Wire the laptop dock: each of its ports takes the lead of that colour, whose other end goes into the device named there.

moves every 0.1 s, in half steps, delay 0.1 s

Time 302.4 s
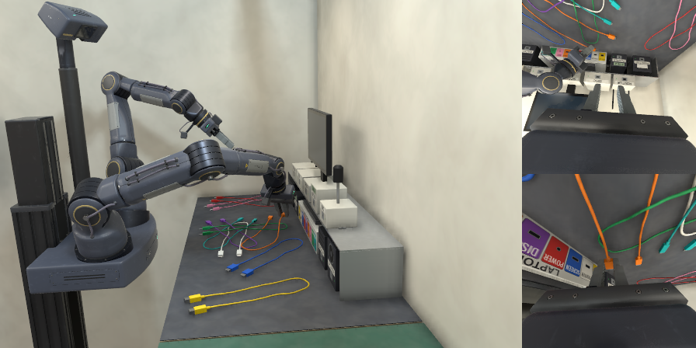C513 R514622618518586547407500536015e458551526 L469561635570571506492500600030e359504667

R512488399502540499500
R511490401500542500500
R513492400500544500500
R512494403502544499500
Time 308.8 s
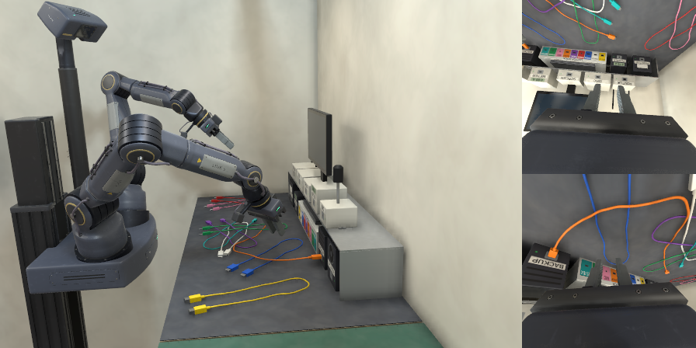C513 R505614555534585541423499564024e430532486 L469561635570571506492500600030e359504666

R452498539500440500500
R452496539500440500500
R453498538498440501500
R455498537498440501500
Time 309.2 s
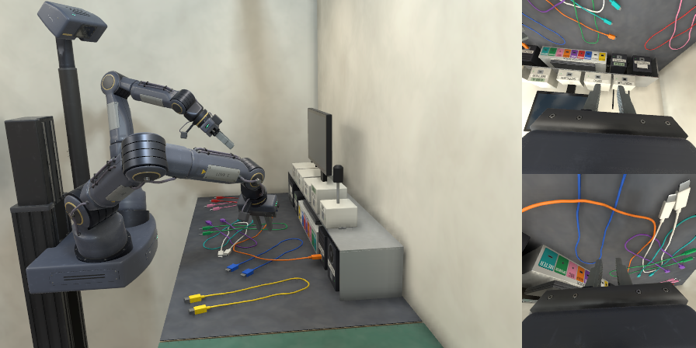C513 R496614563513585551403500526024e433541481 L469561635570571506492500600030e359504666

R455498537500440500500
R454500535499442498500
R454500532499442498500e534534520
R454500532500442500500e537536525
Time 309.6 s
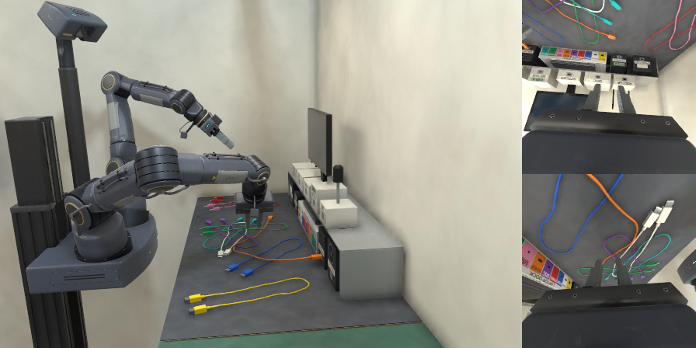C513 R486614570491586551401500483024e439548483 L469561635570571506492500600030e359504666

R454500532500440500500e538532532
R454500532499440498500e538526539
R454500532499442498500
R456502531500442500500
